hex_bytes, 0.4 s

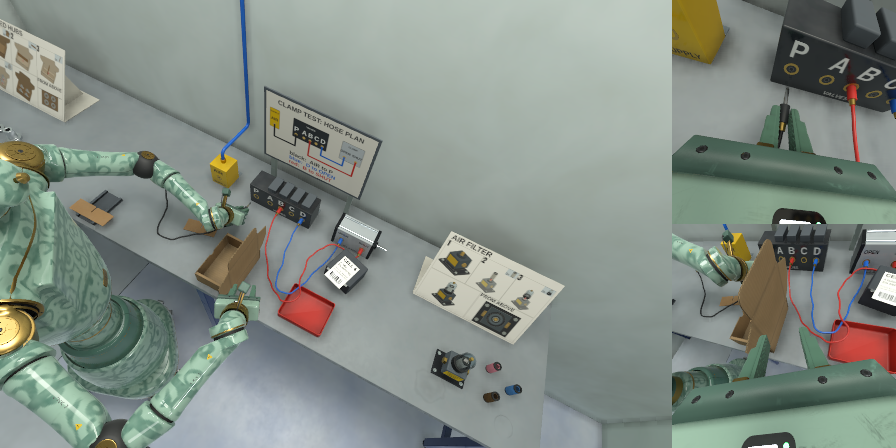R -103 965 379, 2 62 78, 100 -2 -1, 42. L -171 1144 779, 37 64 67, 90 -7 -43, 13. Base. Camera 2064, 14 83 54, 99 -17 0

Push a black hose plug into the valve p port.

8008008008008008009E38868078B47EA7FE814FFF800800800
